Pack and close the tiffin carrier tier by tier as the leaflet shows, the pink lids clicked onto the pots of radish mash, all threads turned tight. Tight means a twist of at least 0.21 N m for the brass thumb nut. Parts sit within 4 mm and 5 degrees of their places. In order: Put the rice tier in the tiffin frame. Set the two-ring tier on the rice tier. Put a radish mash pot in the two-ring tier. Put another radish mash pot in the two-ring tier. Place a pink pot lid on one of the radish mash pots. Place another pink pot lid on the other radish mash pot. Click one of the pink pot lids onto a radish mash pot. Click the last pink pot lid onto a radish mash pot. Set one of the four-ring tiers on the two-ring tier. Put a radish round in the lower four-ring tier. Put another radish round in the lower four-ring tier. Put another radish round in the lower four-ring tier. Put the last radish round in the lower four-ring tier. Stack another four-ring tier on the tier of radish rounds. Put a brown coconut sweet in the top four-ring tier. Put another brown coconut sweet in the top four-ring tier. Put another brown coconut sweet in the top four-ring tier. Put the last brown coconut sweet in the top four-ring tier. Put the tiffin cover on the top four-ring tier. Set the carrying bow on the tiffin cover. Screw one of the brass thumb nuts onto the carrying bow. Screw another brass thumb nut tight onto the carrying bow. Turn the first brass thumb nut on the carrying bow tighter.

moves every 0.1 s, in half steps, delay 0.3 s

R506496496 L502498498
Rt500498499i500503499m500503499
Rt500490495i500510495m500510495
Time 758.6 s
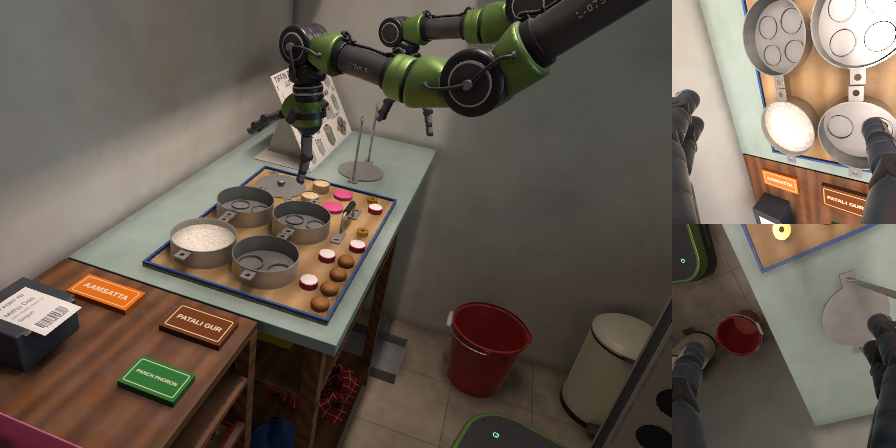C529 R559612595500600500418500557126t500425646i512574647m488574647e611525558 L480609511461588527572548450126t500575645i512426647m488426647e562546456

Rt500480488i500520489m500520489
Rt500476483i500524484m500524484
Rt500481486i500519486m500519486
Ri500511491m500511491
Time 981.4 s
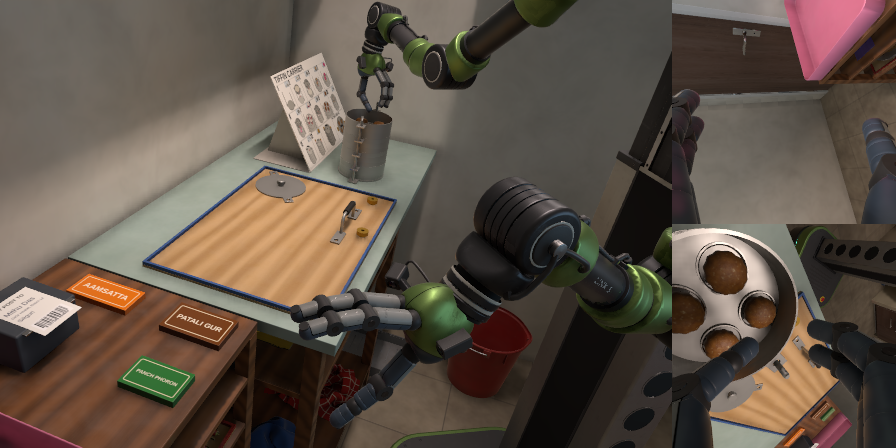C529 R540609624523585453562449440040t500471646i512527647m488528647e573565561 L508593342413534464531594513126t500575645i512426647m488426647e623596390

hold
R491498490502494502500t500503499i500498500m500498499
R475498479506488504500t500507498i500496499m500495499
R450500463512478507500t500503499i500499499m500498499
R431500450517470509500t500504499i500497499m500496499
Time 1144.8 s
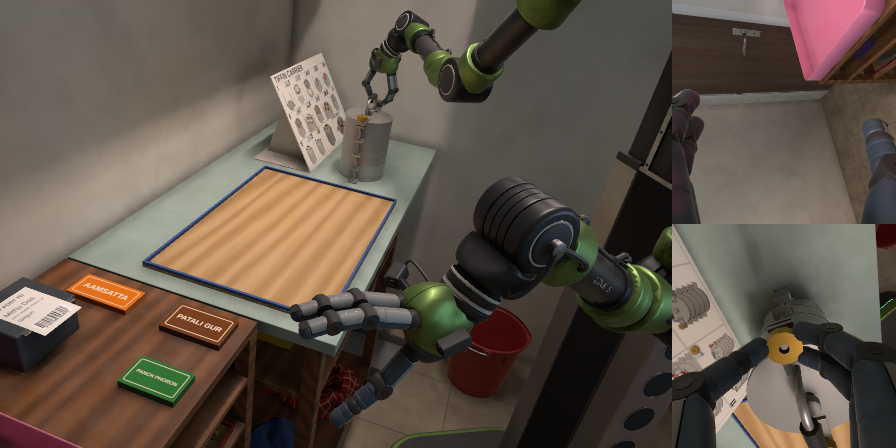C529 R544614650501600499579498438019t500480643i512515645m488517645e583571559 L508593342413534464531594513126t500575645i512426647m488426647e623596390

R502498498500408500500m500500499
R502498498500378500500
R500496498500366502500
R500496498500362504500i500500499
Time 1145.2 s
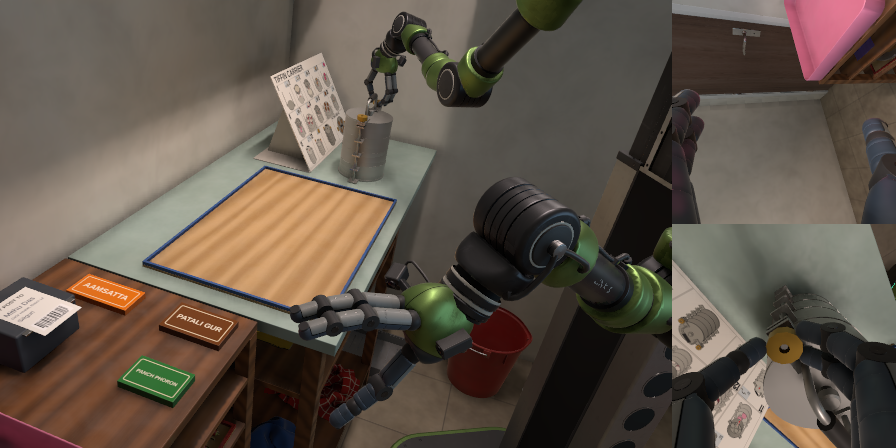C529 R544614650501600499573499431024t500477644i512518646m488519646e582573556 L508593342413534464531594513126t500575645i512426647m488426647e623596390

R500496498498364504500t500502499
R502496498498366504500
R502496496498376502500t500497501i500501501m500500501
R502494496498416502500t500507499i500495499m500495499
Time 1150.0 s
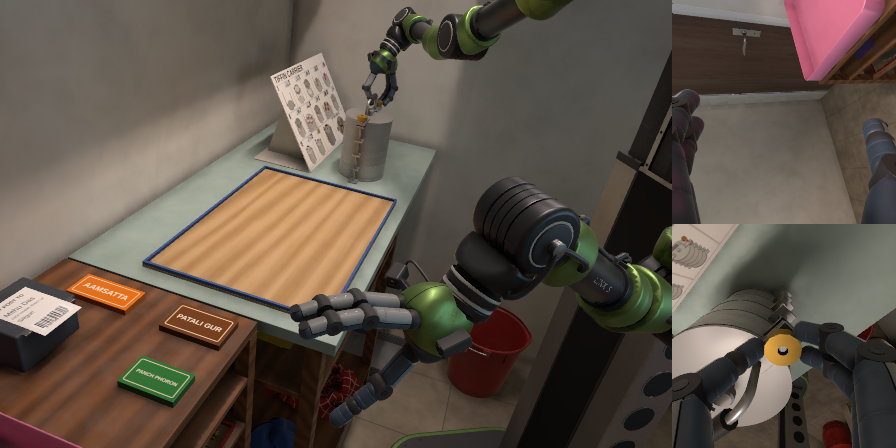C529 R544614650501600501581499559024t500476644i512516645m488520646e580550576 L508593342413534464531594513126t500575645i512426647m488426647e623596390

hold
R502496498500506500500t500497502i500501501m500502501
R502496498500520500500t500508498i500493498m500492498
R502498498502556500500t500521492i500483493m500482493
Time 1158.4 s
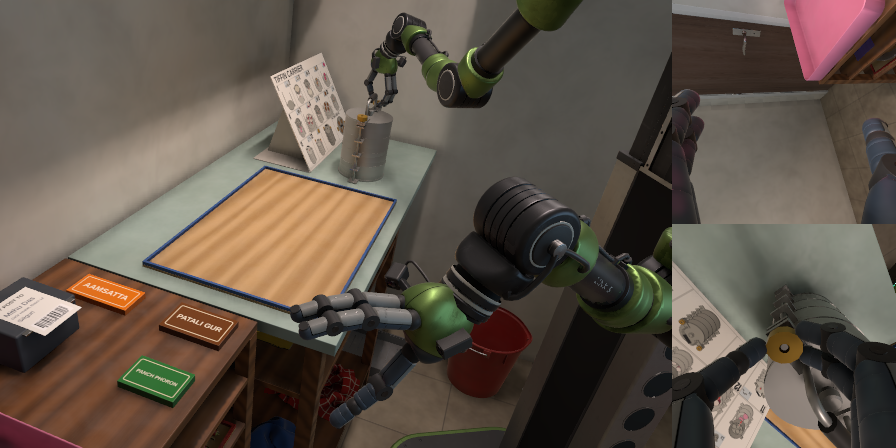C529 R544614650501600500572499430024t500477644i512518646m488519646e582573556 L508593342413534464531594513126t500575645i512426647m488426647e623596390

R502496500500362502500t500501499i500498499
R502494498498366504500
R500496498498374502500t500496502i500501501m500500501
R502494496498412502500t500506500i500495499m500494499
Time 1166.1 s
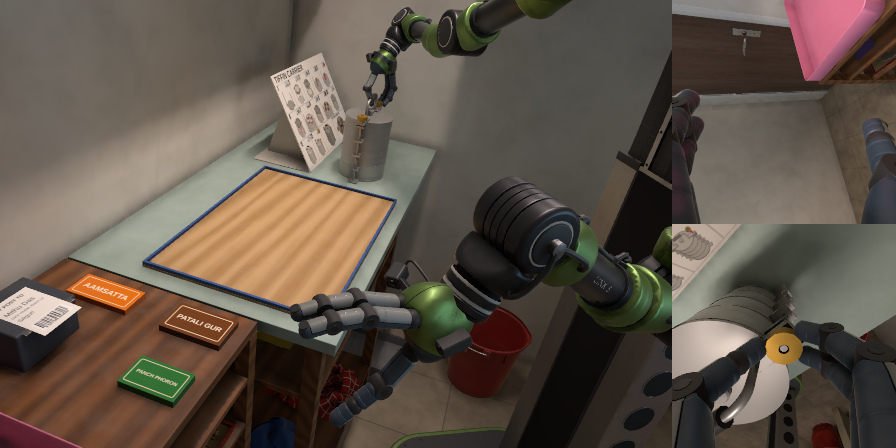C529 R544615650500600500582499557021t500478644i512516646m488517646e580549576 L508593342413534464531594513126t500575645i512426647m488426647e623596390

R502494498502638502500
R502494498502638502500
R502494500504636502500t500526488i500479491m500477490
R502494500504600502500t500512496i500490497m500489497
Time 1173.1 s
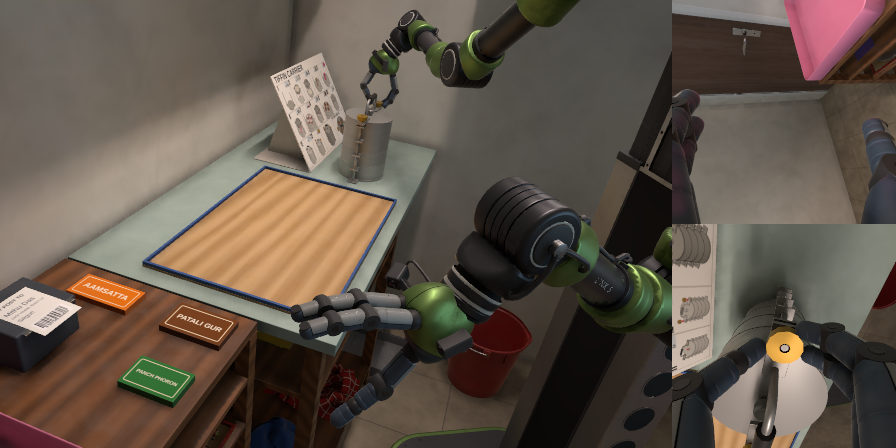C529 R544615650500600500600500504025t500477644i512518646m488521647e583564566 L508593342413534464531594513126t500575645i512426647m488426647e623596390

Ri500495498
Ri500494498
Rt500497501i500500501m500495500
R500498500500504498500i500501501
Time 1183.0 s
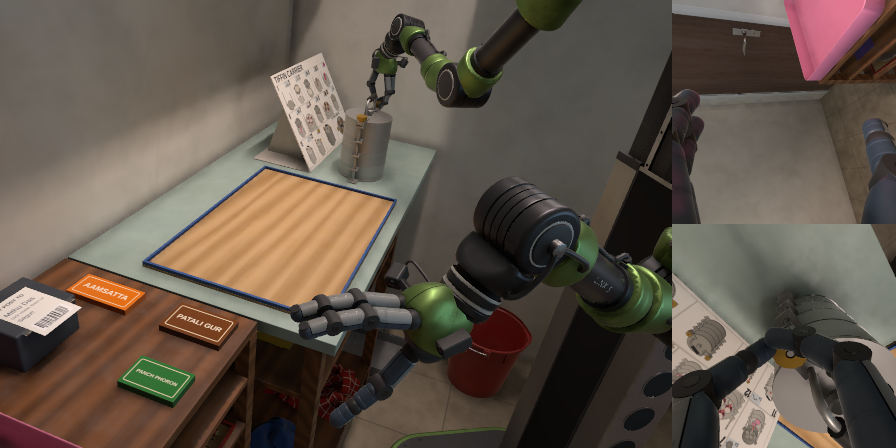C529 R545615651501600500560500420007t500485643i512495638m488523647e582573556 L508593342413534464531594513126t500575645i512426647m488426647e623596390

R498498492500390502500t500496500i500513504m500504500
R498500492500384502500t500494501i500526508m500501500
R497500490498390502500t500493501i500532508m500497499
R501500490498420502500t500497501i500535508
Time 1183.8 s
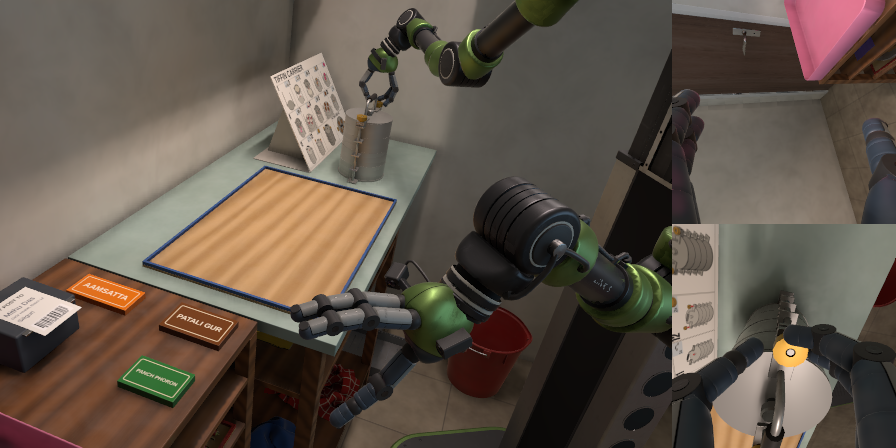C529 R543614651501600501600499502029t500474645i512514642m488526647e583562567 L508593342413534464531594513126t500575645i512426647m488426647e623595390

Ri500485499
Ri500491499
R504498496t500499500i500496500m500501500
R506498494i500499500
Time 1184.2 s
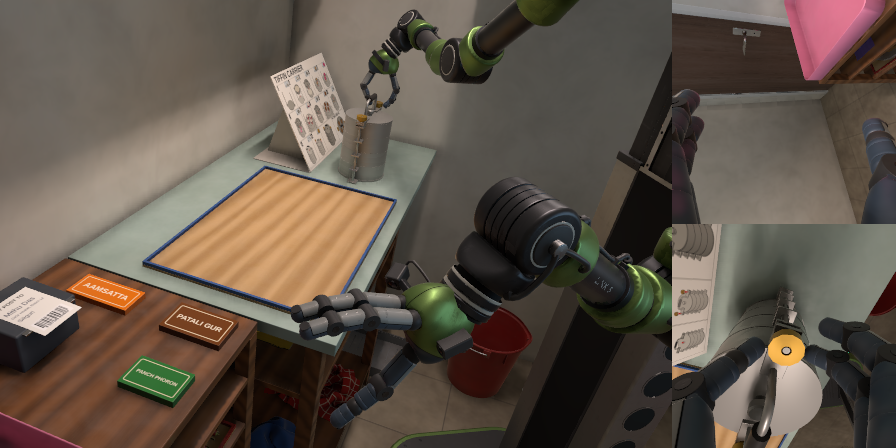C529 R544615650500600500600500508035t500476645i512533647m488523647e583562568 L508593342413534464531594513126t500575645i512426647m488426647e623596389

hold
hold
R504496498
hold
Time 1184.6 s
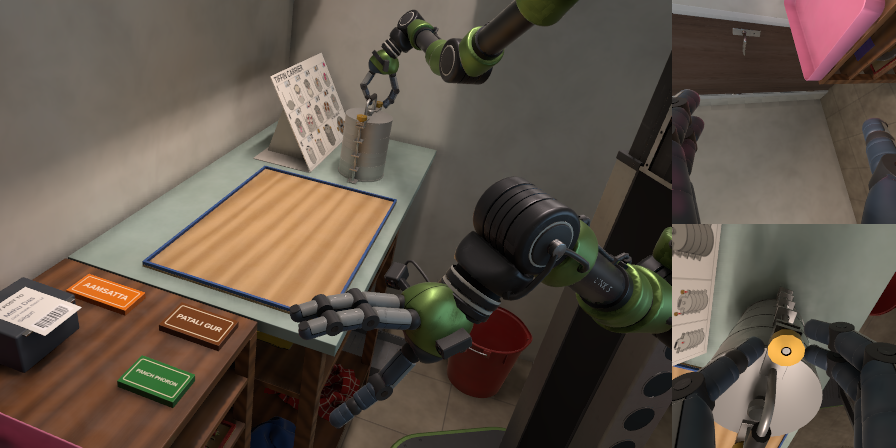C529 R544615650500600500600500508032t500475646i512524647m488524647e583562568 L508593342413534464531594513126t500575645i512426647m488426647e623596389

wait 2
Rt500509500i500491500m500495500
R502498498500504500500t500510500i500490500
R502498498502506500500t500505500i500494500m500495500
R504498498502510500500t500498500m500495500
R504498498500520500500t500509497i500494498m500495499
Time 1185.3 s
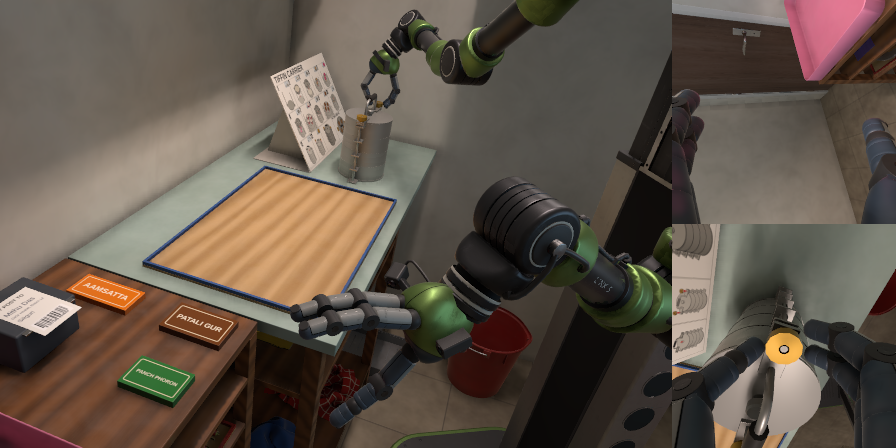C529 R544615650500600500600500508030t500476646i512523647m488523647e583562567 L508593342413534464531594513126t500575645i512426647m488426647e623596390

R504498500500532500500t500523490i500484493m500486494
R502498498500538500500t500533483i500477489m500478490
R504498500500542500500t500528486i500480491m500482492
R504496498500542502500t500530485i500478491m500479491
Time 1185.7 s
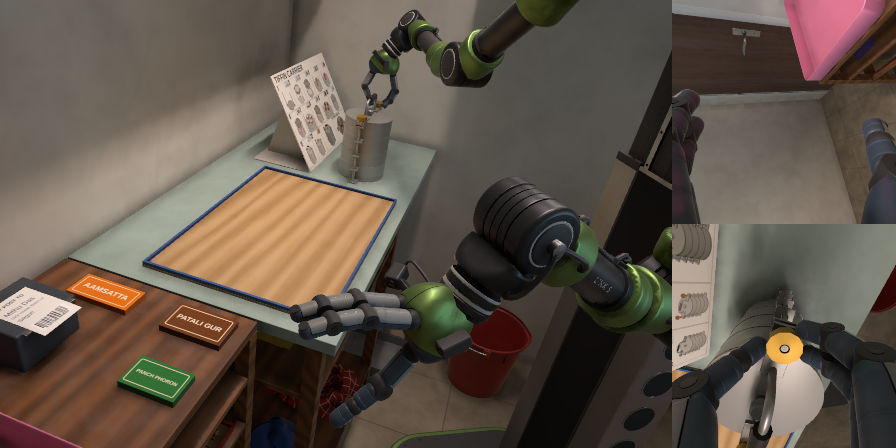C529 R544615650500600500600500502023t500478646i512517647m488519647e583564566 L508593342413534464531594513126t500575645i512426647m488426647e623596390

R504496498500542502500t500532483i500476489m500476490
R504496498502534500500t500533482i500475489m500475489
R504496498502526500500
R504496498500520500500i500475488
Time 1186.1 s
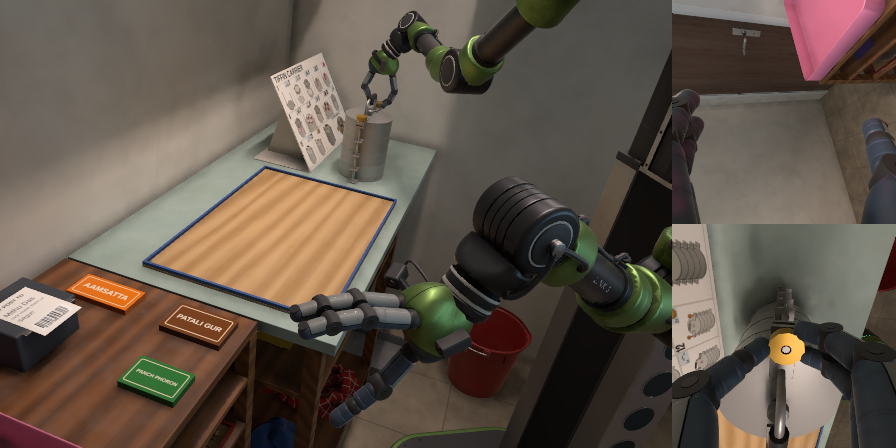C529 R544615650500600500598499480019t500481645i512516646m488519646e584567563 L508593342413534464531594513126t500575645i512426647m488426647e623596390

R504496498500518500500
R504496498500516500500
R504496498500516500500
R504496498500516502500
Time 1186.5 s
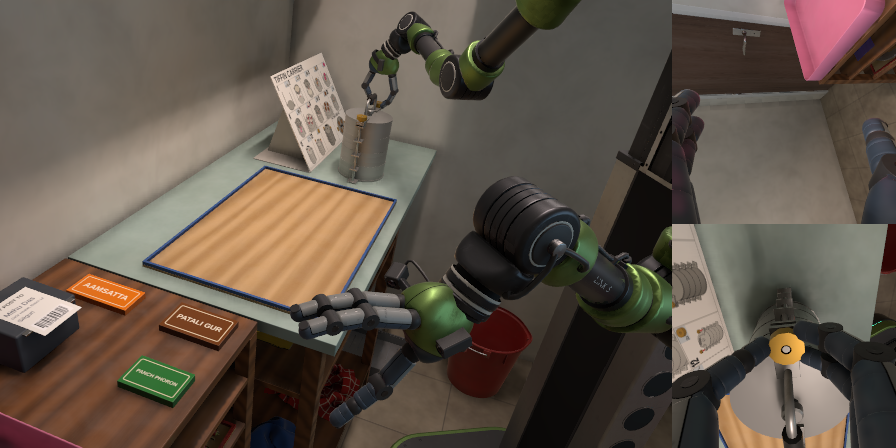C529 R544615650500600500593500464019t500482645i512516646m488519646e583569560 L508593342413534464531594513126t500575645i512426647m488426647e623596390

R504496498500516502500
R504496498502516500500
R504496498500516500500
R504496498500516500500
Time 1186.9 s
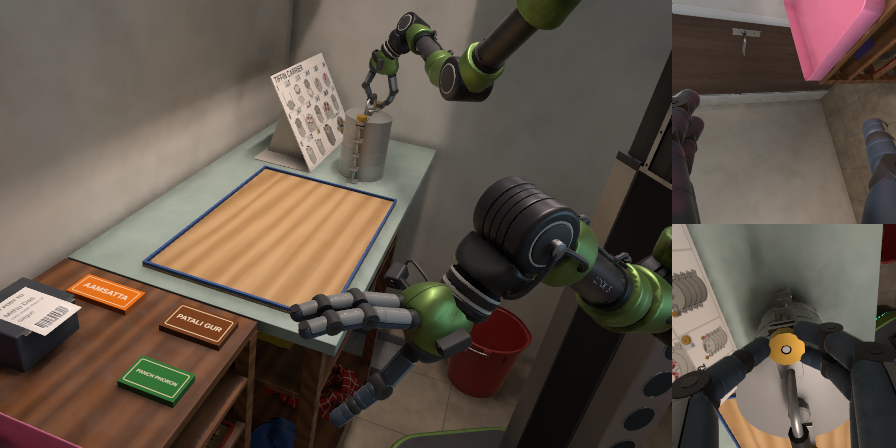C529 R544615650501600500590499457019t500482645i512516646m488519646e583570560 L508593342413534464531594513126t500575645i512426647m488426647e623596390

R504496498500518500500
R504496498500524500500
R504496498502534500500
R504496498502540500500
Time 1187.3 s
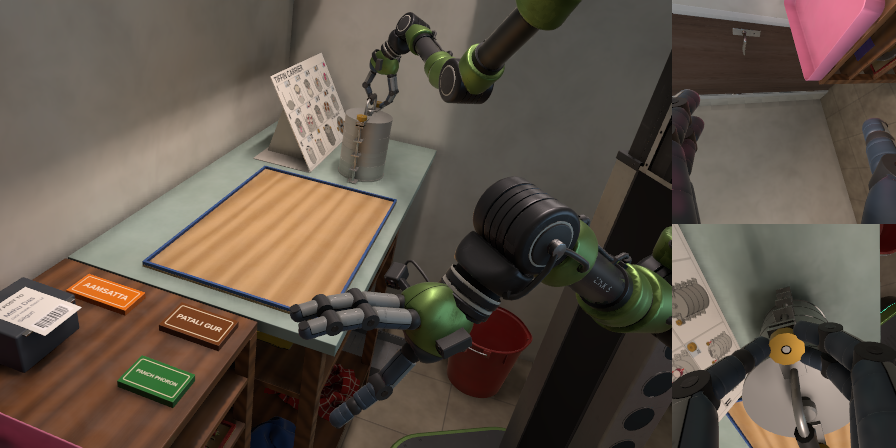C529 R544615650500600500586499449019t500482645i512516646m488519646e583571559 L508593342413534464531594513126t500575645i512426647m488426647e623596390

R504496498502542500500
R502496498500534502500
R502496498500526502500
R502496498500520502500
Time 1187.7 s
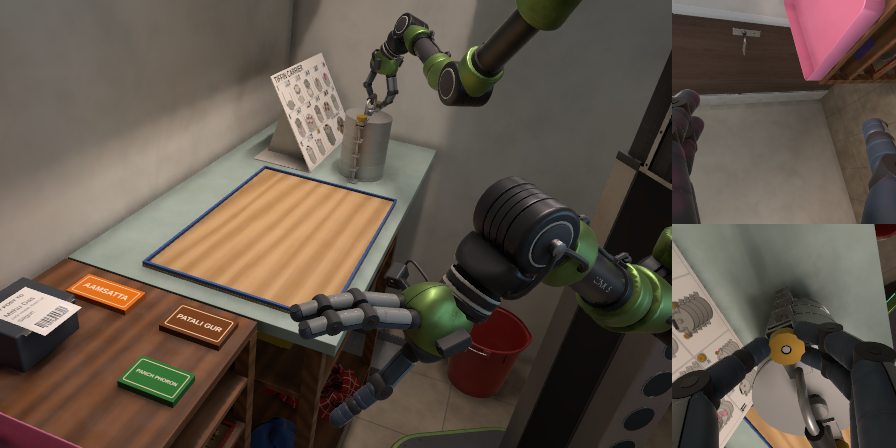C529 R544615650501600500577499436019t500482645i512516646m488519646e583573557 L508593342413534464531594513126t500575645i512426647m488426647e623596390

R502498498500494500500
hold
hold
hold
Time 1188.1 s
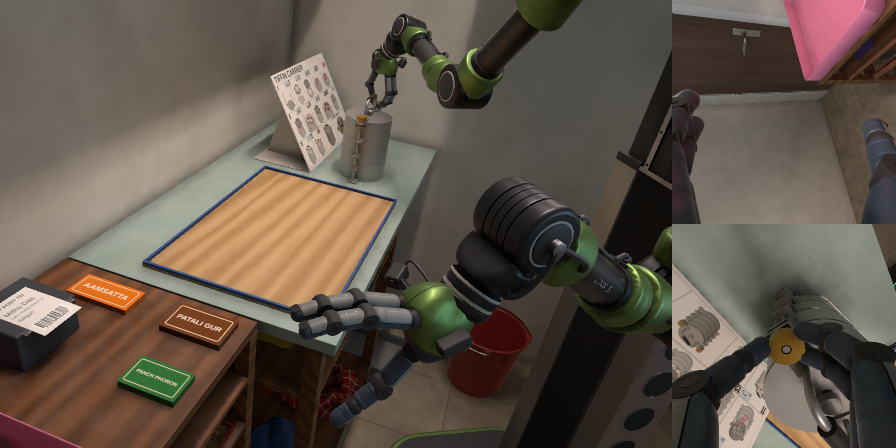C529 R544615650500600500565500424019t500482645i512516646m488519646e582573555 L508593342413534464531594513126t500575645i512426647m488426647e623596390

hold
Rt500519492i500485495m500485495
Rt500502500i500498500m500498500
Rt500499500i500501500m500501500
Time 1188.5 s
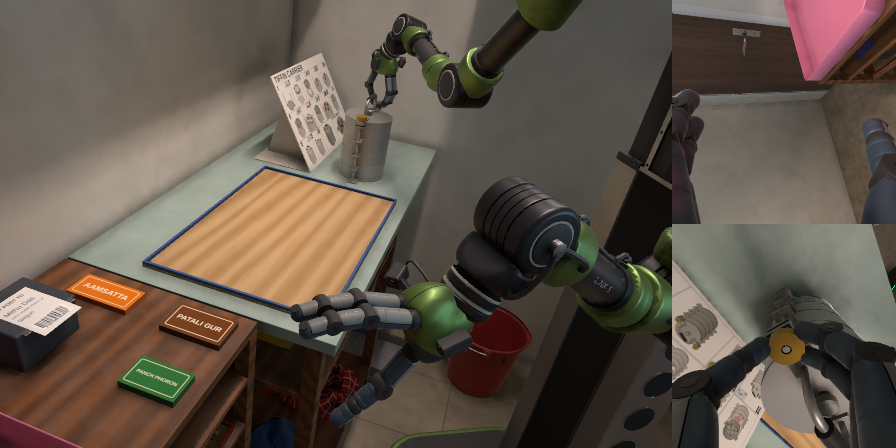C529 R544615650500600500569499428020t500481645i512517647m488519647e582573556 L508593342413534464531594513126t500575645i512426647m488426647e623596390

Rt500498500i500502500m500502500
Rt500497499i500503499m500503499
Rt500497500i500503500m500504500
Rt500497500i500503500m500503500
Rt500499500i500502500m500501500
R504496498t500499500i500503500
Rt500499500
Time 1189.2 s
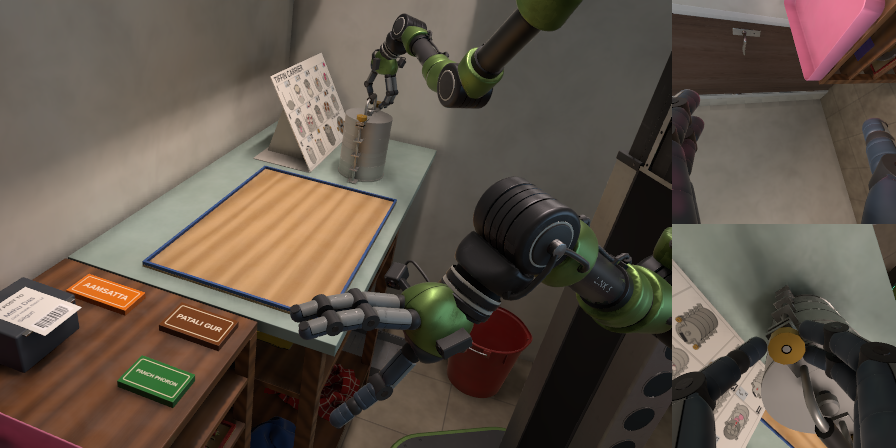C529 R544615650500600500569500428029t500477645i512521646m488524646e582573556 L508593342413534464531594513126t500575645i512426647m488426647e623596390

Rm500501500
Ri500501500
Rt500499500
hold
R502496500t500498500i500501500m500501500
R502482498
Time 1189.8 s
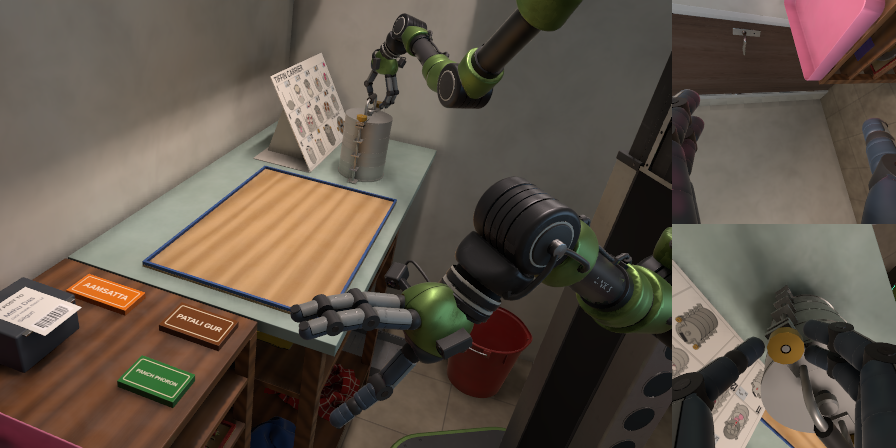C529 R544615650500600500569500428032t500475645i512524647m488524646e582573556 L508593342413534464531594513126t500575645i512426647m488426647e623596390

R502464498i500501500
R502438498
R502420494500496500500
R499424486500490500500
R494440474500480500500
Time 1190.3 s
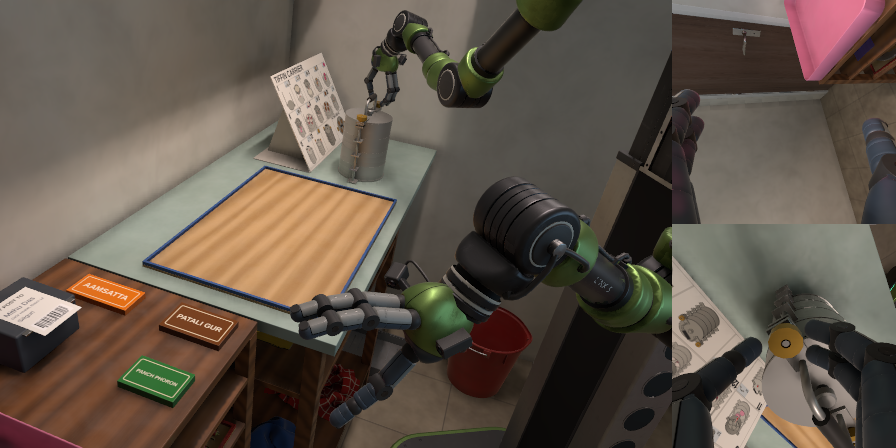C529 R544612650500600500569500428035t500473645i512525647m488525646e582573556 L508593342413534464531594513126t500575645i512426647m488426647e623596390

R490462461500470500500
R487476451500462500500
R485488445500458500500
R483492443500454500500
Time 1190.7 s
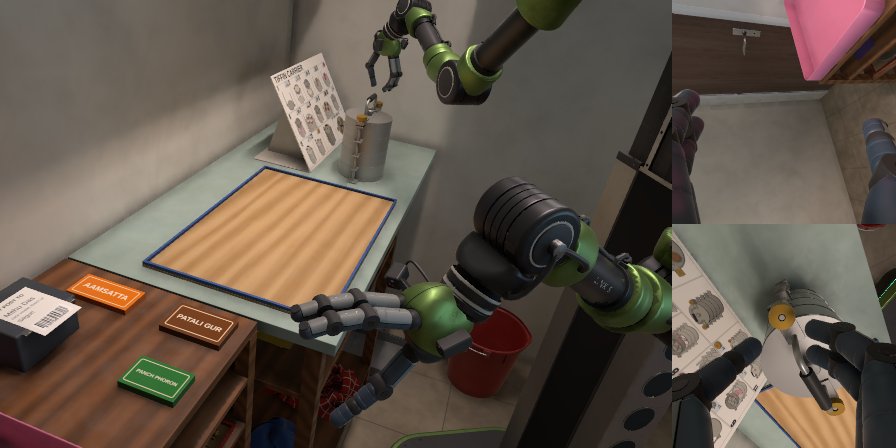C529 R544600647500600500574500433035t500473645i512525647m488525646e582572557 L508593342413534464531594513126t500575645i512426647m488426647e623596390

R482496441498454500500
R482496441498454500500
R482496441498454502500
R484496441500454502500
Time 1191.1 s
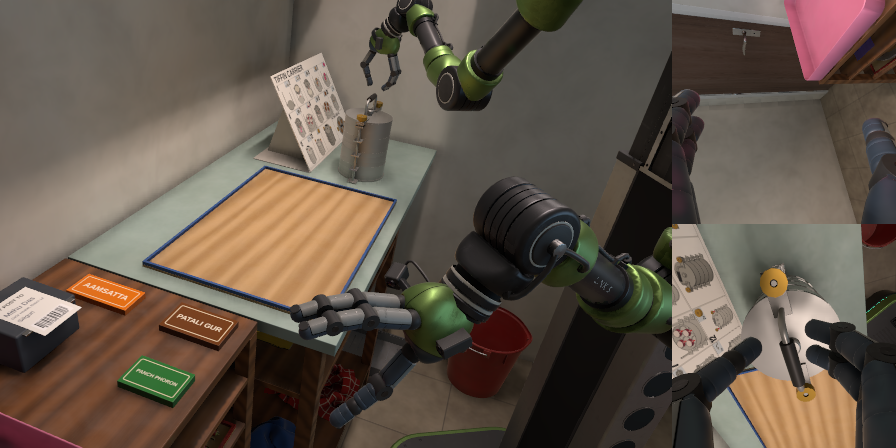C529 R540598638501600501588500453035t500473645i512525647m488525646e582574554 L508593342413534464531594513126t500575645i512426647m488426647e623596390

R484496441500454502500
R482496441500454500500
R482498441498452500500
R482498441498452500500
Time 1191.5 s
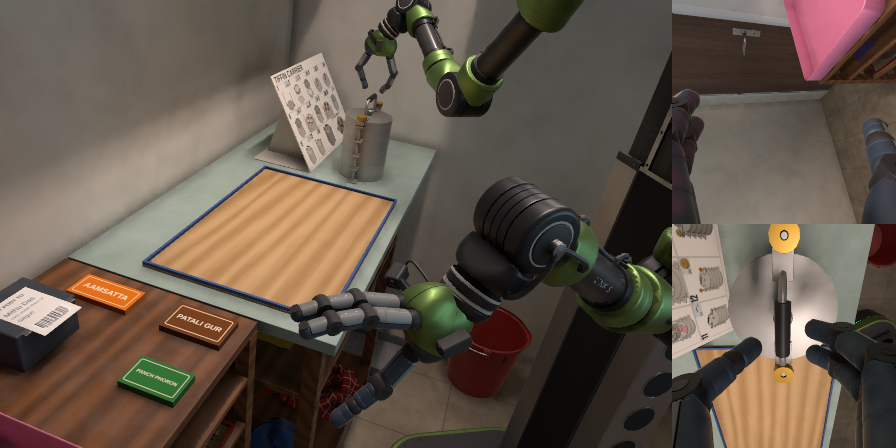C529 R537598629500600501598500478035t500473645i512525647m488525646e582577551 L508593342413534464531594513126t500575645i512426647m488426647e623596390

R485500443498454500500
R485504445498456500500
R487514451498462500500
R490524461500470500500
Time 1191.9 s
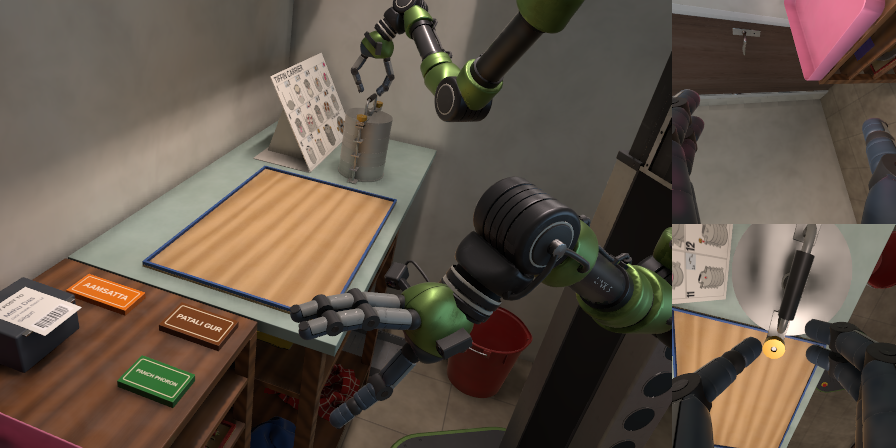C529 R534598619500600501600500506035t500473645i512525647m488525646e581579548 L508593342413534464531594513126t500575645i512426647m488426647e623596390

R492534472500480500500
R497538484500488500500
R500530492
hold
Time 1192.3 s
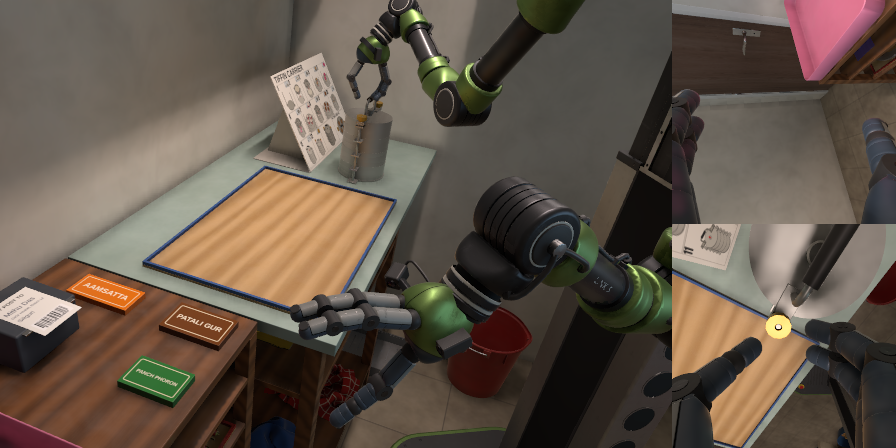C529 R531601611500600501596500527035t500473645i512525647m488525646e580580544 L508593342413534464531594513126t500575645i512426647m488426647e623596390

hold
hold
R504498498
hold
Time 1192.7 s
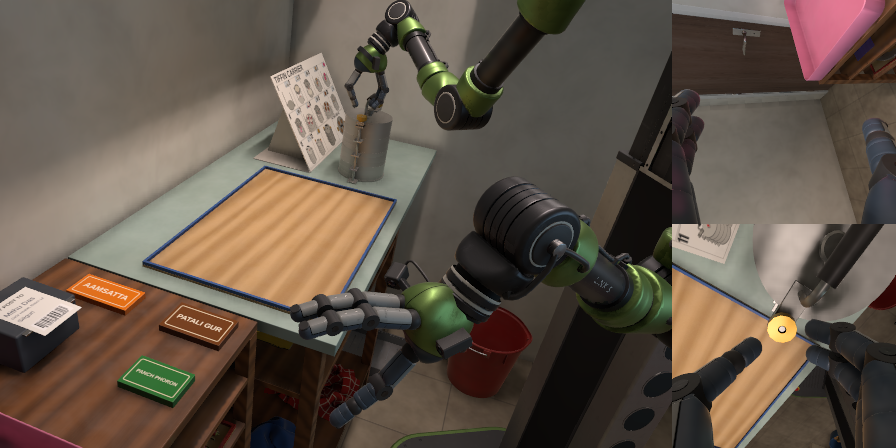C529 R530606610500600500595500531035t500473645i512525647m488525646e581582542 L508593342413534464531594513126t500575645i512426647m488426647e623596390

R502504498
R500516498
R500530498
R500538498500498500500
R500540498t500501500i500498500m500499500
R502532498t500509497i500493498m500493498
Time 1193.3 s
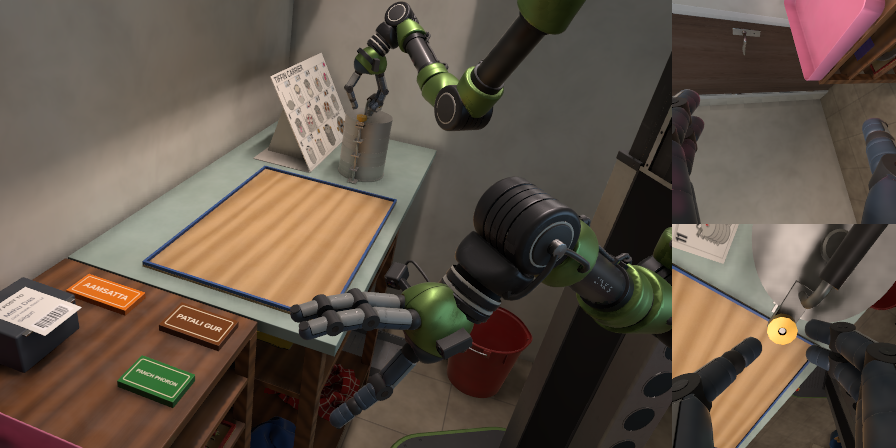C529 R530607610500600500595500531035t500473645i512525647m488525646e581582542 L508593342413534464531594513126t500575645i512426647m488426647e623596390

R502522498t500502500i500498500m500498500
Rt500510497i500492498m500492498
Rt500498502i500502501m500502501
Rt500497502i500503501
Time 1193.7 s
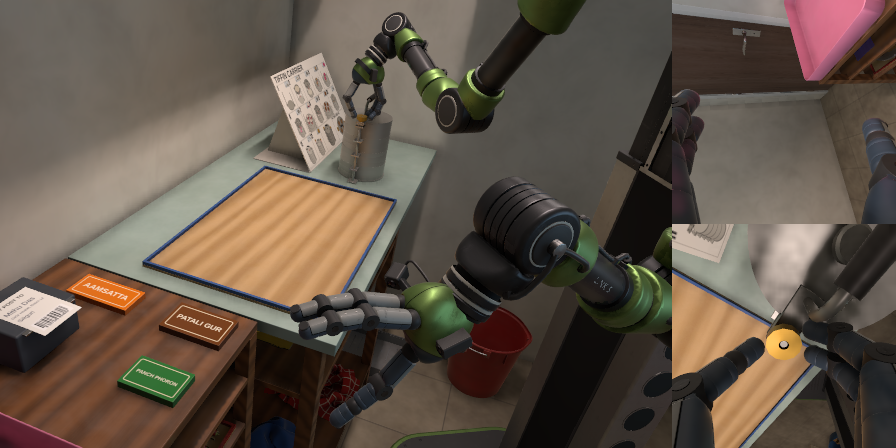C529 R530614610500600500595500531027t500477644i512522646m488522646e581583540 L508593342413534464531594513126t500575645i512426647m488426647e623596390

Rt500496502i500505501m500504501
hold
Rt500504500i500497500m500497500
R502498498500504500500t500506499i500495500m500496500
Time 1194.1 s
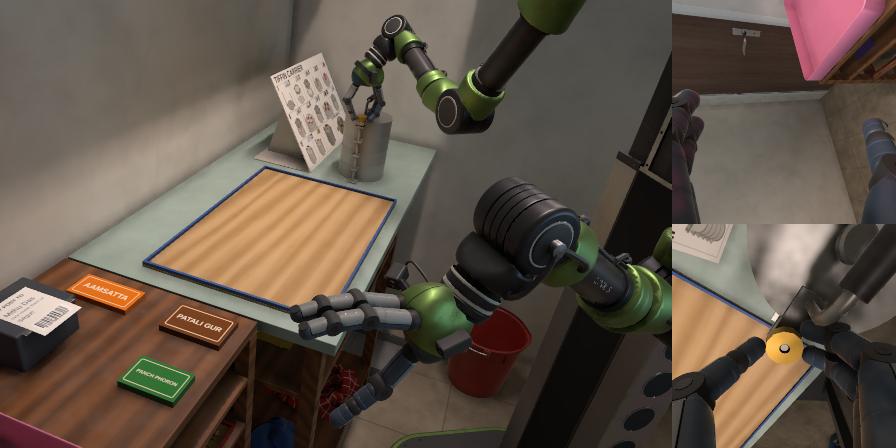C529 R530615610500600500595500531029t500476646i512522646m488522646e581583540 L508593342413534464531594513126t500575645i512426647m488426647e623596390

R502496500500512500500t500506499m500496500
R502498500500544500500t500501499i500495500m500496500
R504498500500580500500i500496500m500496500
R504498498500606500500t500506498i500497499m500496499
R502496498500618502500t500520492i500489495m500488495
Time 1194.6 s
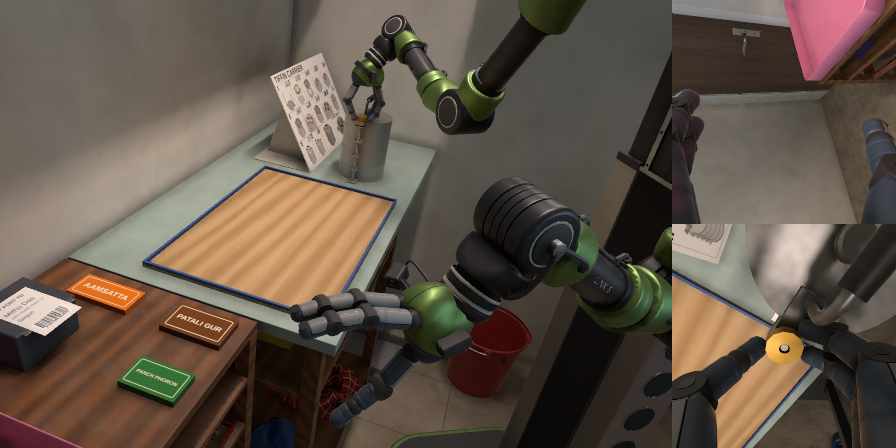C529 R530615610500600500596500529025t500478646i512520647m488520646e581583540 L508593342413534464531594513126t500575645i512426647m488426647e623596390

R502496498502622502500t500532485i500481491m500479491
R502496500502618502500t500528487i500482492m500481492
R502496500504584502500t500510497i500493498m500493498
R502494500502538502500t500497501i500501501m500501501
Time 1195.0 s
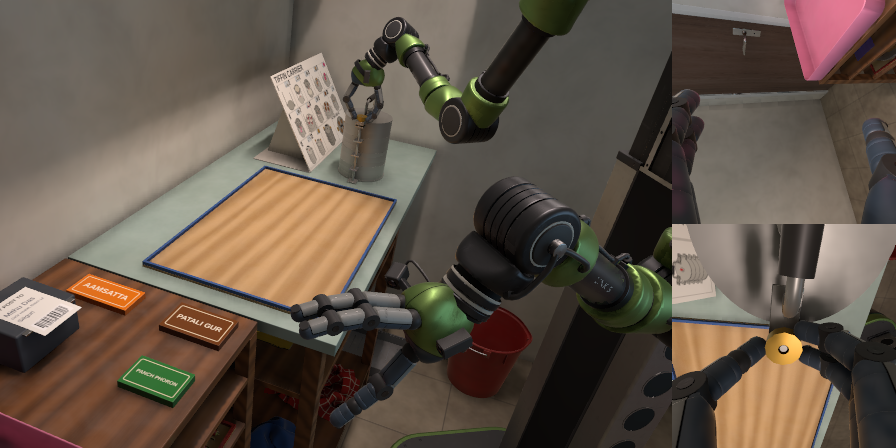C529 R530615610501600499597499477021t500479645i512516646m488518646e583587533 L508593342413534464531594513126t500575645i512426647m488426647e623596390

R502496498502476500500t500496500i500502500m500502500
R502498498500426500500t500495500i500503500m500503500
R502498498500394500500
R502498500500382500500t500499500
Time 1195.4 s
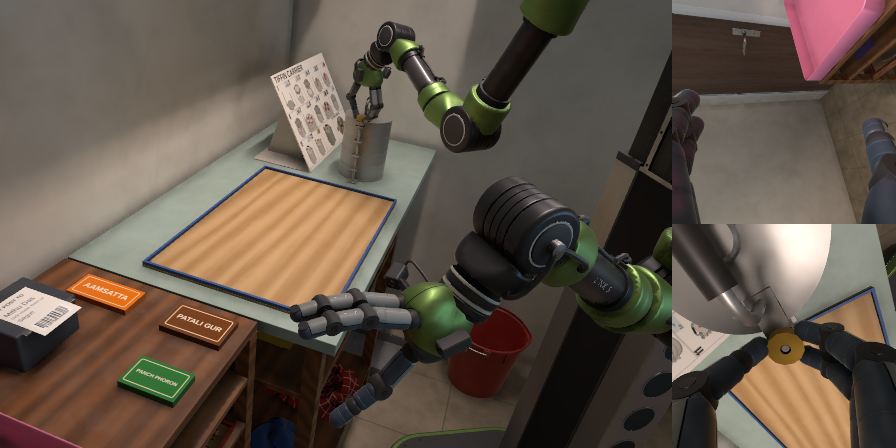C529 R530615610500600500574500432021t500480645i512517646m488519646e583589528 L508593342413534464531594513126t500575645i512426647m488426647e623596390

R502496500500378502500i500503500m500502500
R502496500500382502500t500502500i500497500m500497500
R500496498500416504500t500504500i500496500m500495500
R500496498500462502500
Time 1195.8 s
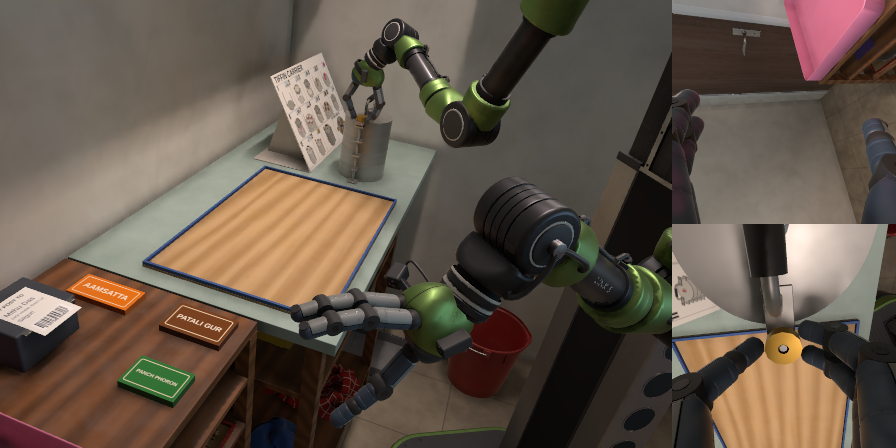C529 R530615610501600500597499475029t500475645i512520646m488522646e583587533 L508593342413534464531594513126t500575645i512426647m488426647e623596390

R502498498498524500500t500504500i500497500m500496500
R504498500498574500500t500509497i500492497m500492497
R502498500500606500500t500522490i500483493m500482492
R502498498500620502500t500532483i500476489m500473488
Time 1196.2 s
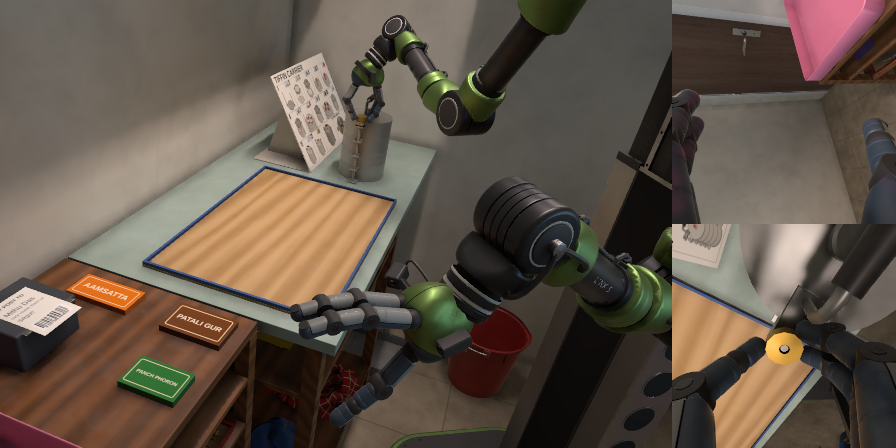C529 R530615610500600500596500527024t500477645i512518647m488519647e582584539 L508593342413534464531594513126t500575645i512426647m488426647e623596390

R502496498502624502500t500530484i500478490
R502496498502620502500t500525488i500481492m500478491
R502494498502584502500t500509497i500493498m500492498
R500494498502538502500t500499500i500501500m500501500
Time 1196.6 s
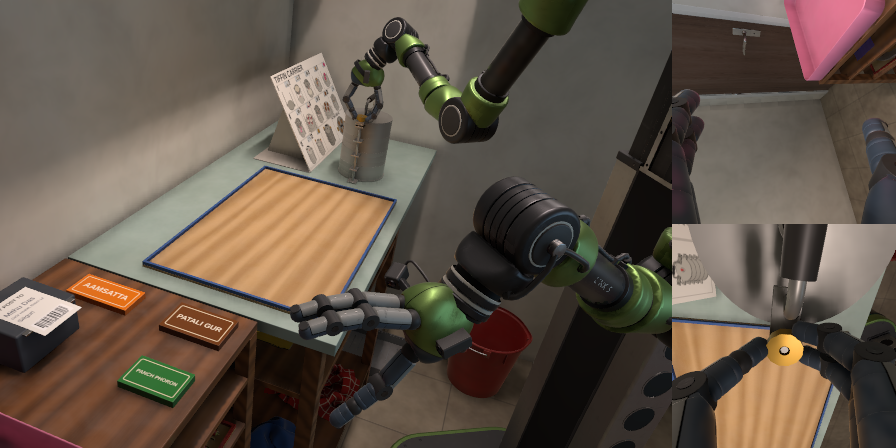C529 R530615610501600499597499477019t500480644i512515645m488518646e583587533 L508593342413534464531594513126t500575645i512426647m488426647e623596390

R500496498502476500500t500498500i500502500m500502500
R500498498502428500500t500497500i500502499m500502499
R500498498502396500500
R502498498500382502500i500501500
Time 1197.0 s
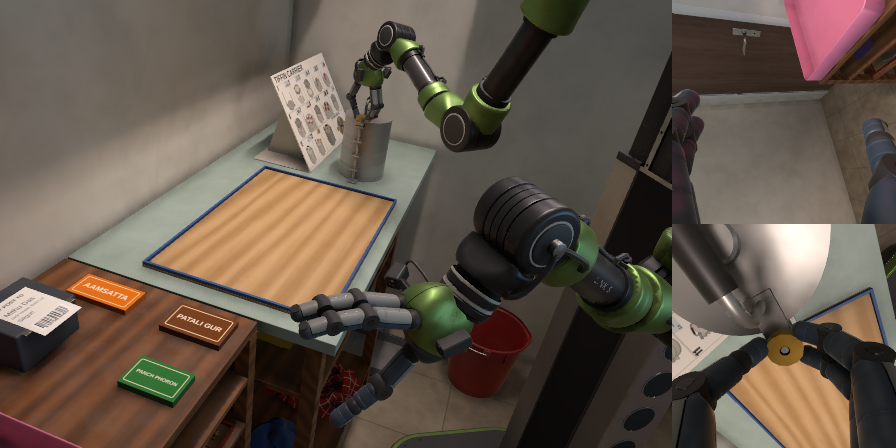C529 R530615610500600499573499432021t500479644i512516646m488519647e583589528 L508593342413534464531594513126t500575645i512426647m488426647e623596390

R502496500500378502500
R502496500500382502500t500500501i500503501m500498501
R502496500500416502500t500507502m500497501
R502496498498464502500t500505502m500496501
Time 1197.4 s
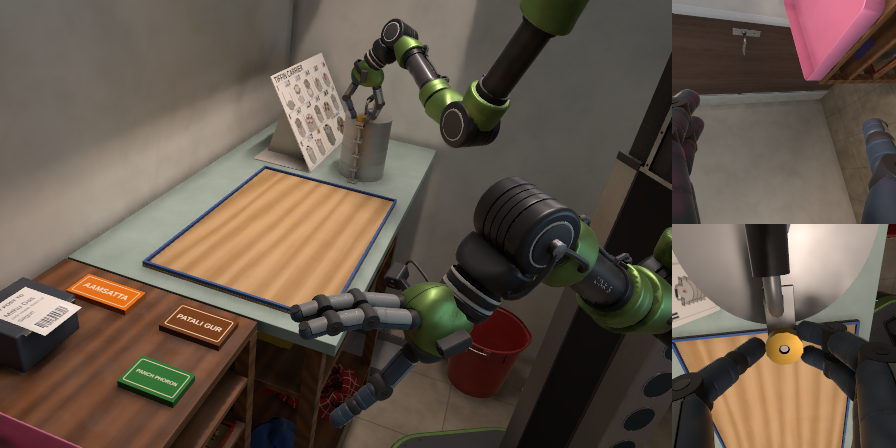C529 R530615610501600500594499467026t500476644i512518645m488521646e583587533 L508593342413534464531594513126t500575645i512426647m488426647e623596390

R502496498498524502500t500499500m500499500
R504498498498574500500t500509496i500491498m500491497
R504498498500606500500t500522489i500481494m500481492
R502498500502618500500t500526487i500480492m500479491
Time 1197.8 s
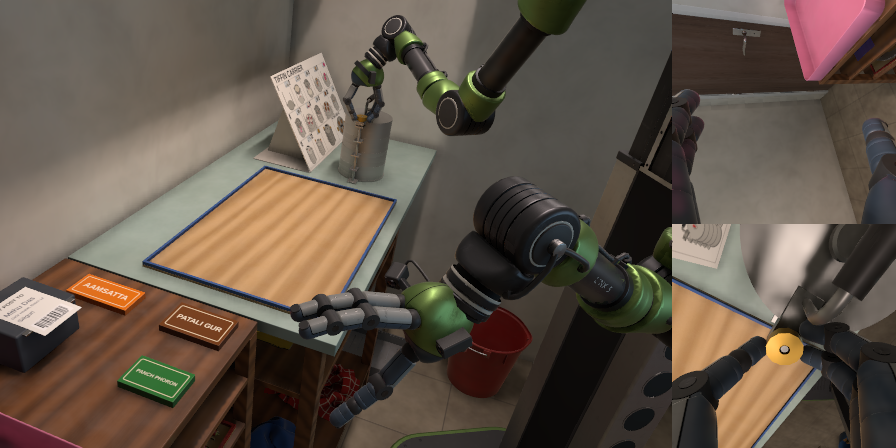C529 R530615610500600500596500527024t500479646i512521646m488520647e582584539 L508593342413534464531594513126t500575645i512426647m488426647e623596390

R502496500502622500500t500524489i500485494m500482493
R504496500502620502500t500520491i500487495m500484494
R504496500504584502500t500507497i500495498m500494498
R504496500504538502500t500499500i500501500m500501500
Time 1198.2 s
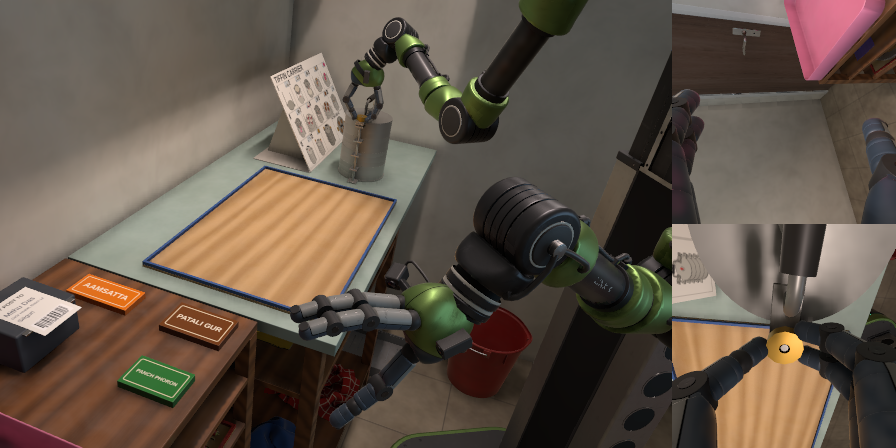C529 R530615610501600499597499477020t500480644i512517645m488517646e583587533 L508593342413534464531594513126t500575645i512426647m488426647e623596390

R502496500502476500500t500498500i500502500m500502500
R502496500500430500500t500498500i500503500m500502500
R502496500500420500500i500502500
R502498500500432502500t500499500
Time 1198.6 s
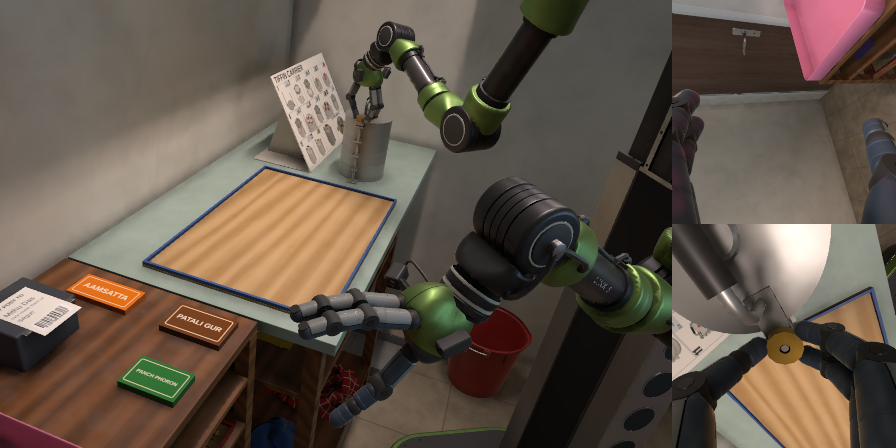C529 R530615610500600500573500432022t500479644i512517646m488519646e583589528 L508593342413534464531594513126t500575645i512426647m488426647e623596390

R502496500500448502500
R502498498500456502500t500501500
R502498498500458502500
R502498498500456500500i500501500m500501500
